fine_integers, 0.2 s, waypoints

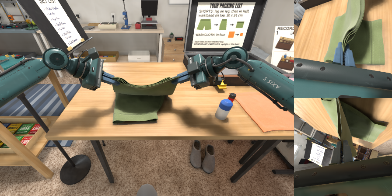R 568 -114 924, 38 71 -59, -84 1 -54, 4. L 566 124 920, 38 -71 -59, -84 0 -54, 4. Base. Head 0 38. Camera 116 0 1188, 79 0 -62, 0 -100 0
56846,-11351,92389,-17328,13653,1982,388,56561,12371,92001,16497,-21101,13344,390,0,0,0,3,6628

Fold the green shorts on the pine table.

55627,-11351,90976,-17297,13463,1750,0,55342,12370,90489,16411,-21245,13633,0,1,0,0,18,6621
